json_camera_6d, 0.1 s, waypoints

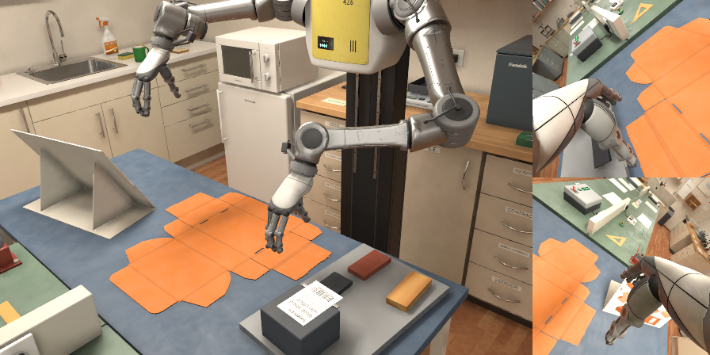R -294 -211 1337, 16 83 53, -67 48 -56, 104, tips 9 -10 133, 25 112 135, 6 113 135, -11 113 131. L 54 129 1151, 15 83 53, 67 -48 56, 104, tips 9 10 133, 25 -112 135, 6 -113 135, -11 -113 131. Base. Camera 1592, -6 -89 -45
{"right": {"position": [-0.294, -0.211, 1.337], "rotation": [0.724, 0.270, -0.634, -0.671, 0.485, -0.561], "gripper": 0.104, "thumb": [0.009, -0.010, 0.133], "index": [0.025, 0.112, 0.135], "middle": [0.006, 0.113, 0.135], "ring": [-0.011, 0.113, 0.131]}, "left": {"position": [0.054, 0.129, 1.151], "rotation": [-0.723, -0.272, 0.635, 0.674, -0.481, 0.561], "gripper": 0.104, "thumb": [0.009, 0.010, 0.133], "index": [0.025, -0.112, 0.135], "middle": [0.006, -0.113, 0.135], "ring": [-0.011, -0.113, 0.131]}, "base": [0.000, 0.000, 0.000]}

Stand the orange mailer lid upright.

{"right": {"position": [-0.290, -0.165, 1.362], "rotation": [0.725, 0.270, -0.634, -0.671, 0.485, -0.560], "gripper": 0.104, "thumb": [0.009, -0.010, 0.133], "index": [0.025, 0.112, 0.135], "middle": [0.007, 0.113, 0.135], "ring": [-0.011, 0.113, 0.131]}, "left": {"position": [0.056, 0.137, 1.156], "rotation": [-0.723, -0.272, 0.635, 0.674, -0.478, 0.563], "gripper": 0.104, "thumb": [0.009, 0.010, 0.133], "index": [0.025, -0.112, 0.135], "middle": [0.006, -0.113, 0.135], "ring": [-0.011, -0.113, 0.131]}, "base": [0.000, 0.000, 0.000]}
